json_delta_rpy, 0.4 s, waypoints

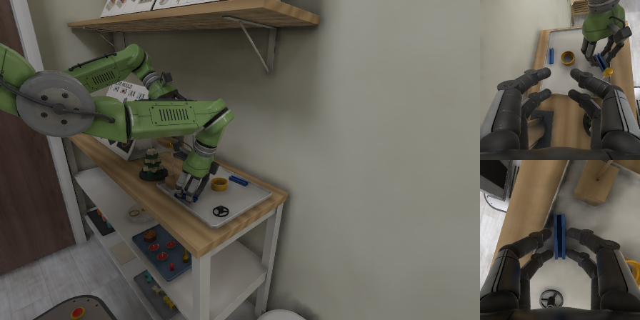R 415 -224 25, -10 30 -95, 95 31 0, 21, tips 18 -19 147, 18 18 147, -18 18 146, -18 -19 147. L 513 -92 196, 19 -69 -70, -97 0 -26, 27, tips 18 22 147, 18 -21 147, -18 -21 147, -18 21 147. Base. Camera 19 -691 403, 74 54 -40, 61 -79 7

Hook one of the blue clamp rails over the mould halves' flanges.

{"right": {"position": {"x": 0.1, "y": 0.1, "z": -0.4}, "grip": 0.06, "thumb": {"thumb_x": 0.0, "thumb_y": 7.4, "thumb_z": 0.0}, "index": {"index_x": 0.0, "index_y": -8.0, "index_z": 0.1}, "middle": {"middle_x": 0.0, "middle_y": -6.8, "middle_z": 0.1}, "ring": {"ring_x": 0.0, "ring_y": 6.5, "ring_z": 0.3}}, "left": {"position": {"x": 0.1, "y": 0.0, "z": -0.1}, "grip": 0.22, "index": {"index_x": 0.0, "index_y": -0.3, "index_z": 0.1}, "middle": {"middle_x": 0.0, "middle_y": -0.4, "middle_z": 0.4}, "ring": {"ring_x": 0.0, "ring_y": 0.4, "ring_z": 0.4}}}
